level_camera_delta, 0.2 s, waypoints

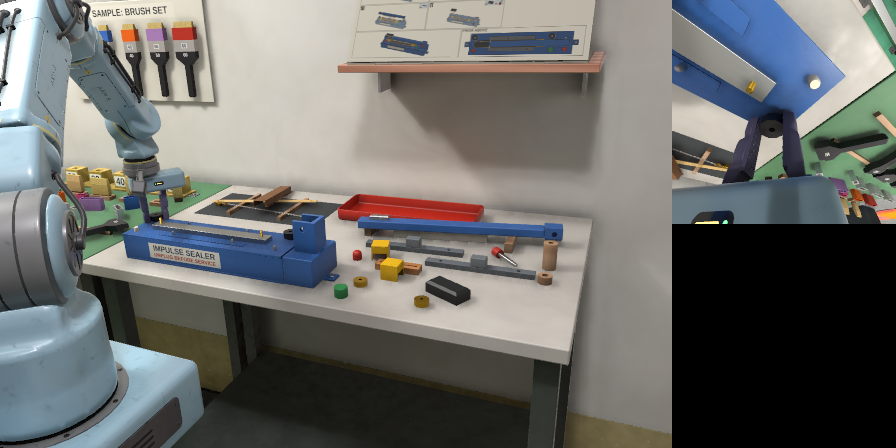R -396 388 1130, 0 100 0, -90 0 -44, 25. Base. Camera 454, -2 35 94, 100 5 0

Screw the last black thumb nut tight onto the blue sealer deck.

R498500506500557500490 B500500500
